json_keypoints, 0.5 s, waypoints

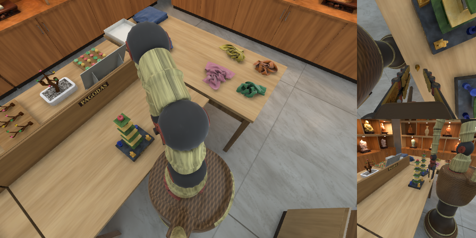R 261 -200 870, -1 1 -100, 83 -55 -1, 39. Base. Camera 4 128 1833, 21 -45 -87, -90 -43 0
{"arm": {"points": [262.5, -201.0, 990.1, 236.7, -183.9, 870.5, 286.3, -216.5, 869.8]}, "base": [0.0, 0.0, 0.000]}

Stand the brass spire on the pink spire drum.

{"arm": {"points": [262.0, -207.6, 937.5, 236.1, -190.7, 817.8, 285.6, -223.3, 817.2]}, "base": [0.1, 0.1, 0.000]}
